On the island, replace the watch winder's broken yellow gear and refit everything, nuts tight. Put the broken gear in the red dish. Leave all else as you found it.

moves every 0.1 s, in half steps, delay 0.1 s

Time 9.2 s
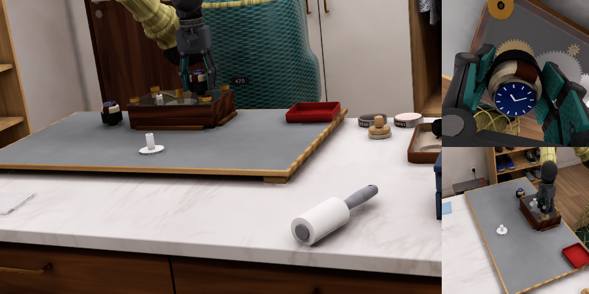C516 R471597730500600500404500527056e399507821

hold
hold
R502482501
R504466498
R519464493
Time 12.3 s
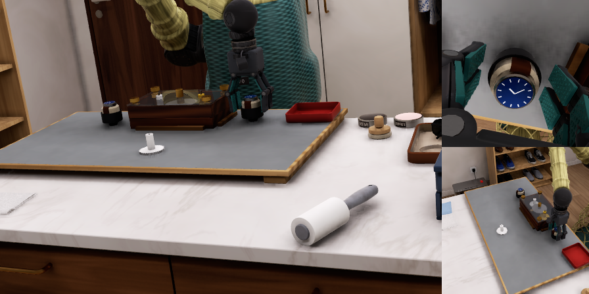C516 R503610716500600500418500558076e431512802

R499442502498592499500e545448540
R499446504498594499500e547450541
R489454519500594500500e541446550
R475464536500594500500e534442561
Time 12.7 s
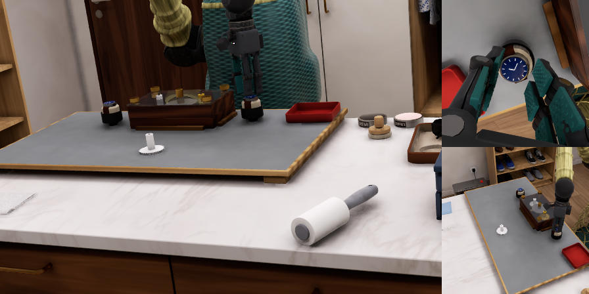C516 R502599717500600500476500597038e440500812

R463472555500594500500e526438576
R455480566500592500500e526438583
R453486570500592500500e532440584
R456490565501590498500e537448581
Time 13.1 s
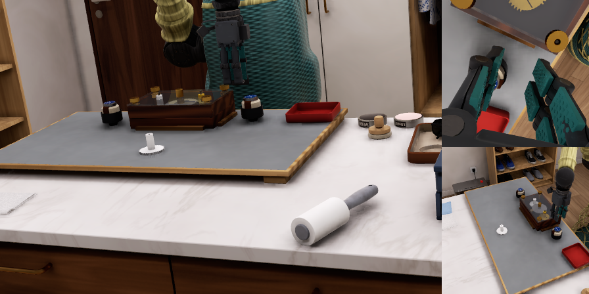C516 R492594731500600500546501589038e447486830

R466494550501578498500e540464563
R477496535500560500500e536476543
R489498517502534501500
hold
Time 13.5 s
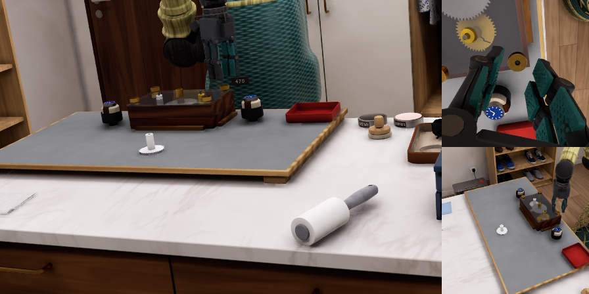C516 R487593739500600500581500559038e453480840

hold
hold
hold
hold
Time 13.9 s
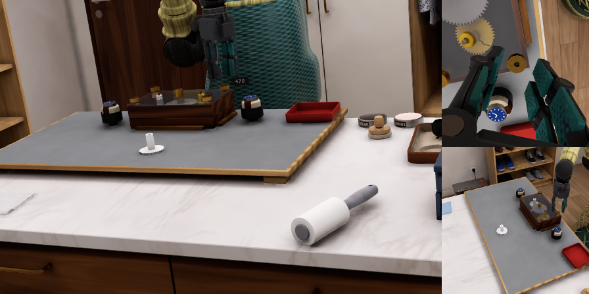C516 R487593739500600500581500559038e454480840

hold
hold
R501510503
R502522504
R501532503
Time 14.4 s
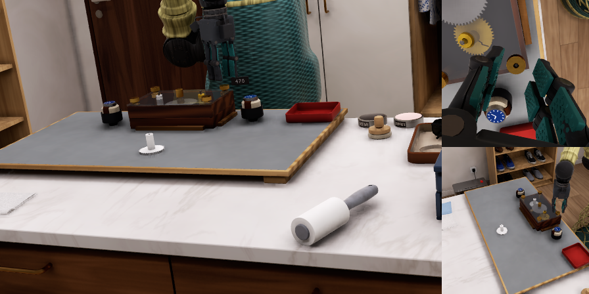C516 R487596739500600500581500559038e454481839

R499534502
R500522500
R502510501
R502502501
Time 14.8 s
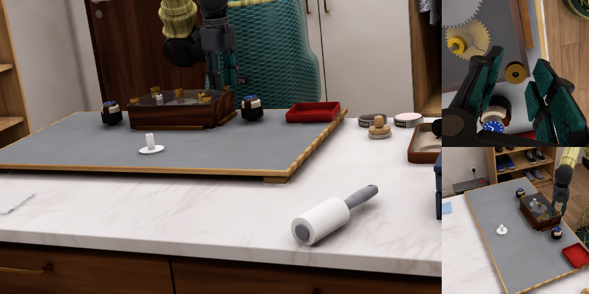C516 R487601739500600500581500559038e455482837

hold
R500500500500500500474
R500500500
hold
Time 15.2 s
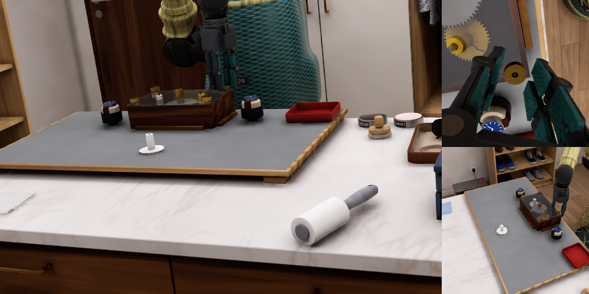C516 R487601739500600500581500559023e455482837

hold
hold
hold
R500500500500450500500e449508490
R500500500499402502500e405518477
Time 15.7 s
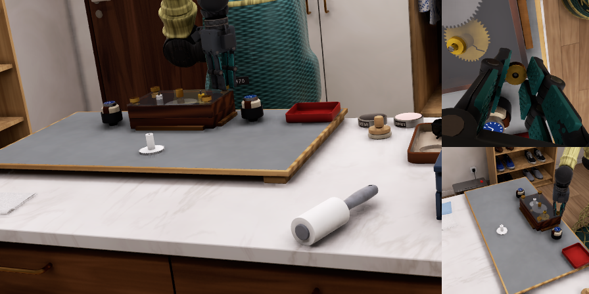C516 R487601739499600500571500570022e451482836

R500500500500386500500
R500500500501386498500e396532468
R503500499503386499500e398540465
R501500498503386499500
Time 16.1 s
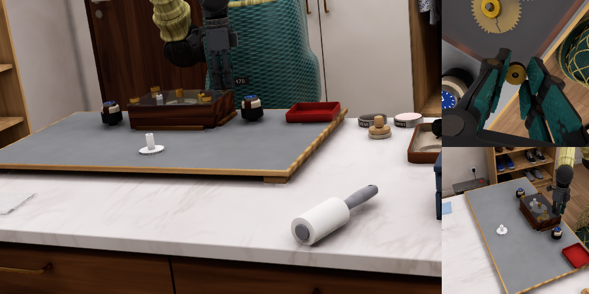C516 R487601740499600499492500600022e430489830

R503500499501386498500e408548465
R503502499501386498500
R503502499503384499500e421558464
R503502499503384499500
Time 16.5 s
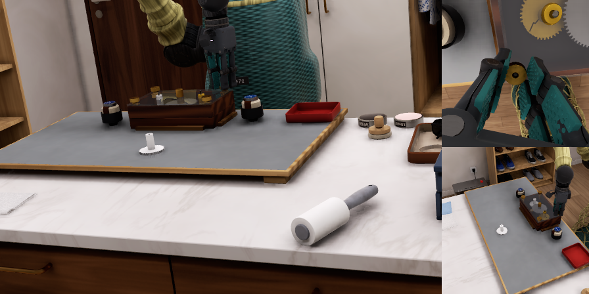C516 R487601740499600499418500558022e412499823

R503502499501384498500e434560465
R503502499501386498500e439560466
R503502499501386498500e445562468
R503502499501386498500
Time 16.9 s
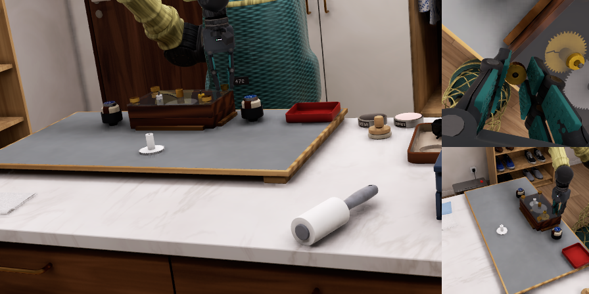C516 R487600739499600500403499474022e400512816

R503502499500388500500e460558470
R503502499500388500500
R503504499503390499500e467556473
R504504501502390501500
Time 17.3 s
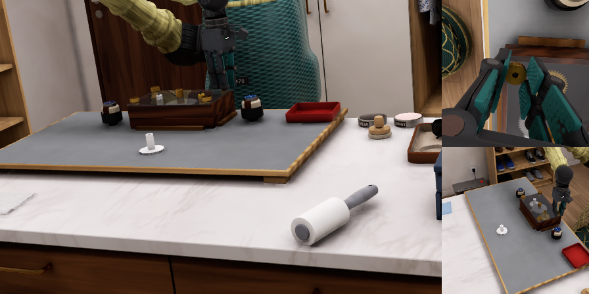C516 R487600739499600500456499410022e392523810

R504504501501392498500e475552476
R504504501501392498500e475556476
R504504501501392498500
R504504501502394501500e483548479
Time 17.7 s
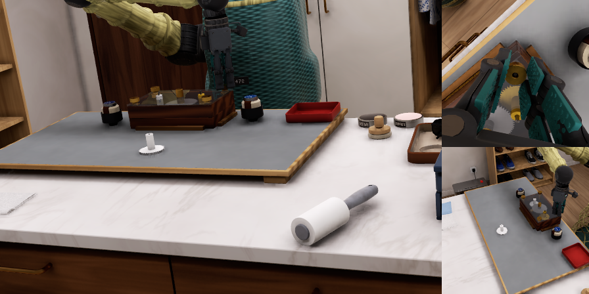C516 R487600739500600499536499407022e387533806

R504504501502394501500
R504504501503394499500e486546481
R504504501501396498500
R504504501503396499500e491544482
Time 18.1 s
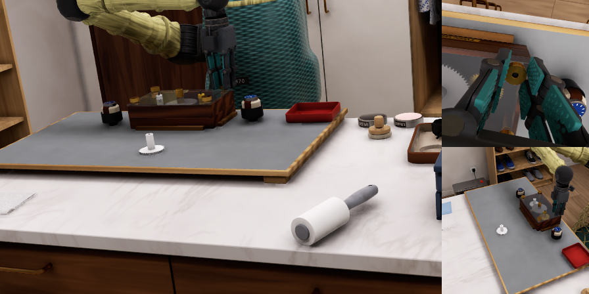C516 R487600739500600499592500461022e384542802

R504504501502396501500
R504504501501394498500e494542484
R504504501501394498500e494544484
R504504501503396499500e496540485
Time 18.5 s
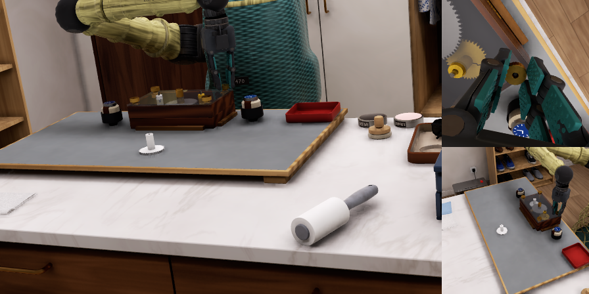C516 R486600739500600499592501539022e383551799

R504504501502398501500e497536486
R504504501500426500500
R504504501501468498500
hold
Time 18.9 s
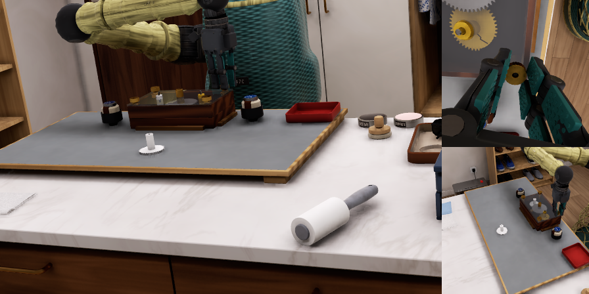C516 R486600739499600499560501580022e382556797

hold
R504504501501500498514
hold
hold
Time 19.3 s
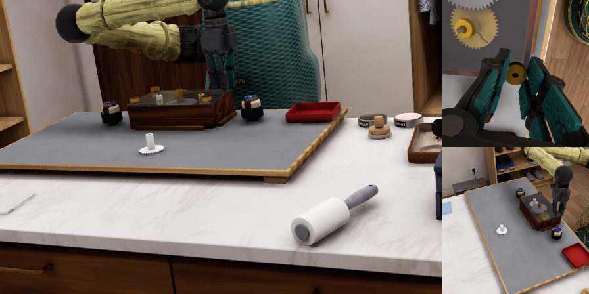C516 R487600739500600500560500580034e382556797

hold
R501500503500514500500
R502500501500552500500e501484506
R502498501500586500500e502476508
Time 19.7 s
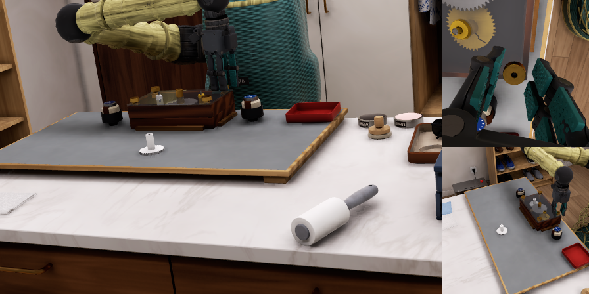C516 R487601739500600500573500568037e383554797

R500498500500600500500
R500498500500602500500e504466512
R500498500500604500500
R500500500500606500500e507464514
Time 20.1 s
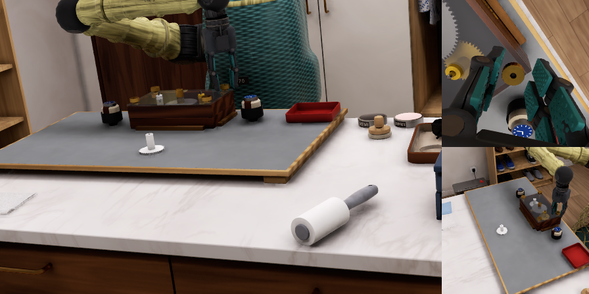C516 R487600739500600500600500498037e384547800

R500500500498606499500e507466514
R500500500498606499500e509464516
R500498500500606500500
R502498501500606500500e513458516
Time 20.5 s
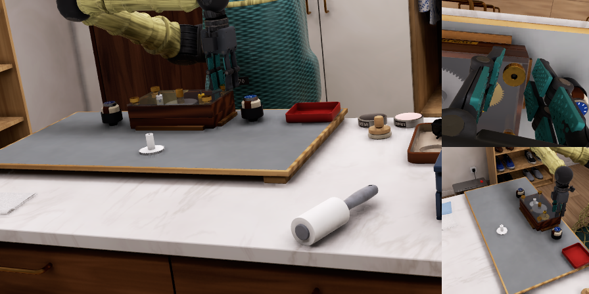C516 R487601739500600500567500426037e386538804

R500498500500608500500
R500500500500608500500e515458517
R502498501500606500500
R500500500500606500500e520456521
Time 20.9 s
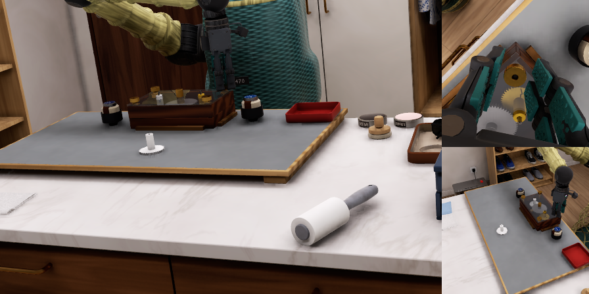C516 R487601739500600500491500400037e390528808

R500498500498606499500e522456522
R500498500498606499500e524454521
R500498500500608500500
R502500501500608500500e535450523
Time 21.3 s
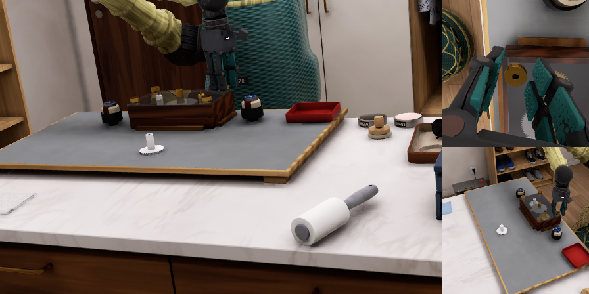C516 R487601739500600500421500439037e395518813

R500498500500610500500
R500498500500612500500e543448526
R500498500500612500500
R500500500498612499500e552446530
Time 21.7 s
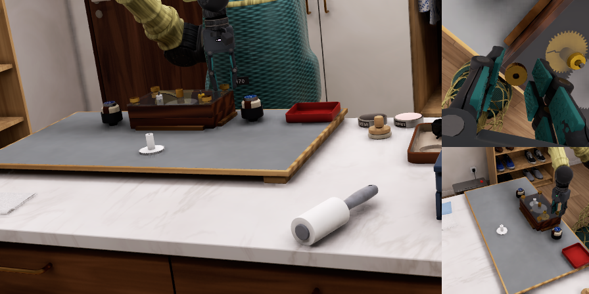C516 R487601739500600500402500519037e405506819

R500498500498612499500
R502498501500610500500e564450531
R502498501500612500500
R500498500500612500500e572454532
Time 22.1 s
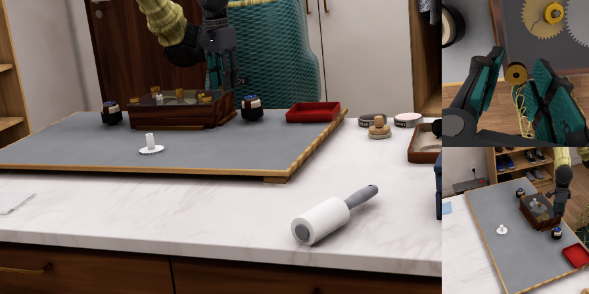C516 R487601739500600500450500587037e419495826

R500498500498612499500
R500500500498610499500e582460532
R500498500500610500500
R500498500500612500500e594468529
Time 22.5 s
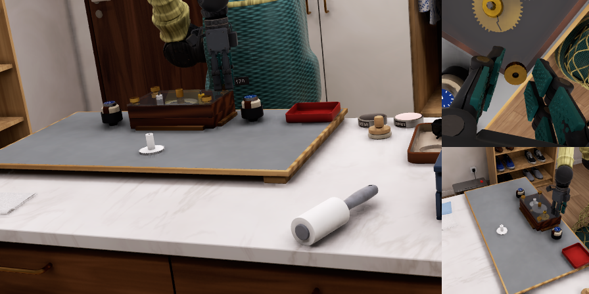C516 R487601739500600500533500594037e438486833

R500498500500596500476
R500500500500554500500
hold
hold
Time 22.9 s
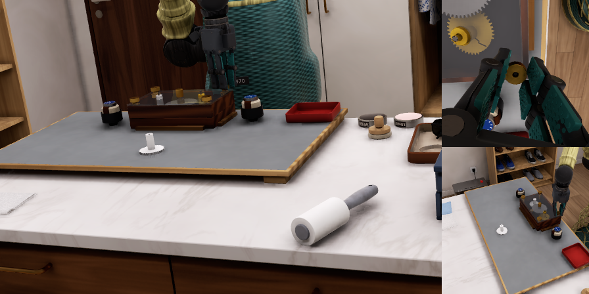C516 R487601739500600500572500570023e449483836

R500500500500484500500
R500500500500442500500e442512485
R500502500500404500500e410524476
R500502500500390500500e402532470
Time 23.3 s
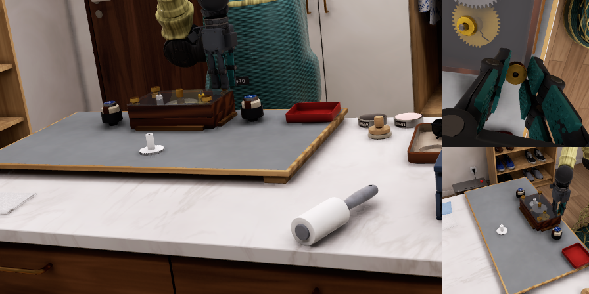C516 R487600739500600500539500592023e439485833

R500502500500388500500
R500502500500386500500e405544465
R500502500503386499500
R500502500503388499500e416554463
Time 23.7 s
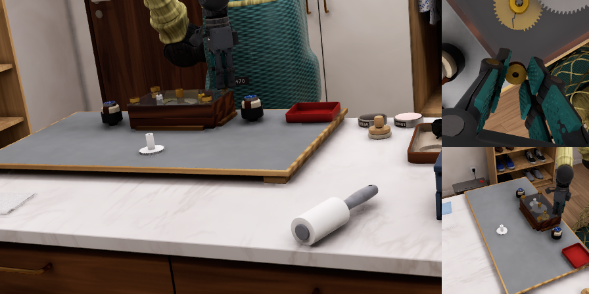C516 R487600740499600500456500590023e420494826

R501502498501386498500
R501502498501386498500e430558465
R501504498500386500500e434560465
R501504498500386500500
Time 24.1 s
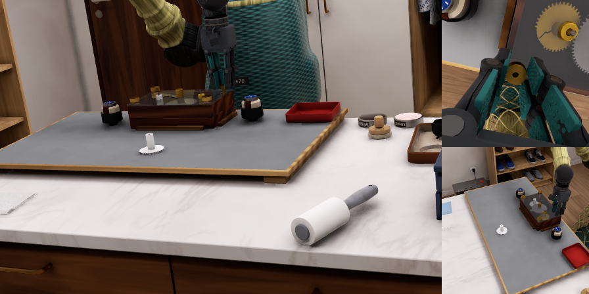C516 R487600740500600499403500525023e405505819

R501504498502386501500e449560468
R501504498502388501500
R501504498502388501500e458558469
R503504499500388500500
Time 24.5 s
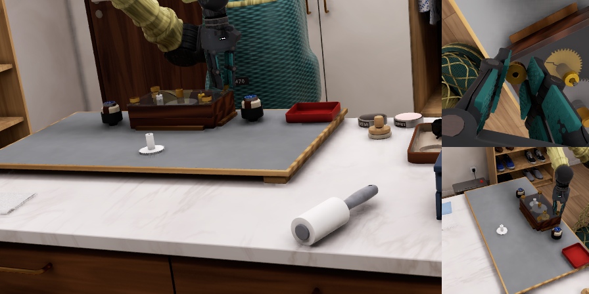C516 R487600740499600500417499444023e396517813

R503504499501390498500e466556475
R503504499501392498500e469558474
R503504499500392500500e474554475
R503504499500392500500
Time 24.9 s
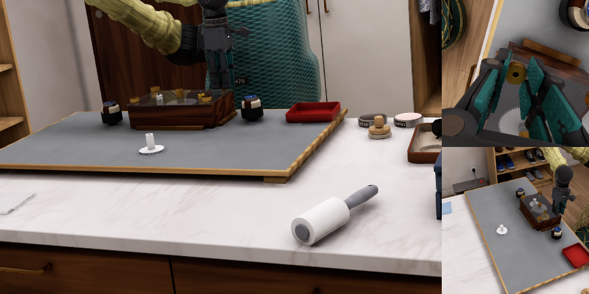C516 R487600739499600499485499401023e389528808

R503504499502392501500e481550478
R503504499502392501500
R503504499501392498500e485550480
R504504501501392498500
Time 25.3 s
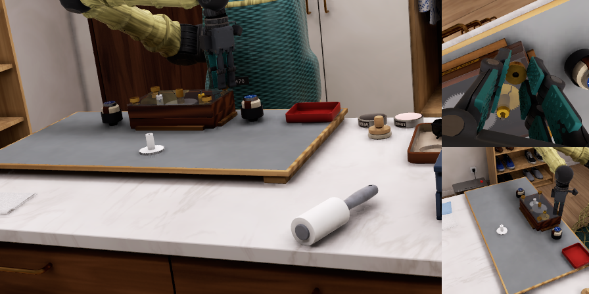C516 R486600739499600499561500421023e386538804

R504504501503390499500e487548479
R504504501502392501500
R503504502502392501500e491544482
R503504502501394498500
